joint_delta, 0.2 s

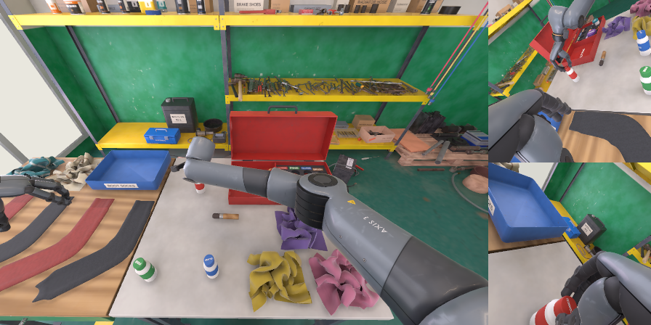R joints 73 4 -76 58 44 -53 52, 651 193 928, 1 0 -100, 89 46 1, 19, tips 17 28 123, 25 64 125, 6 63 124, -13 42 57. L joints -18 62 42 106 98 -93 -47, 394 531 1055, 0 1 -100, -69 72 1, 96, tips 17 13 122, 29 -106 123, 6 -107 125, -18 -107 121. Torso joints 699. Base. Head 0 42. Camera 134 1 1461, 74 0 -67, 0 -100 0

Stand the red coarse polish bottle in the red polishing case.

R511516515530506475499485t502517495i499491497m500493497r500499501 L499500501501500500500500t500500500m500500500r500500500 B500500500 E499500
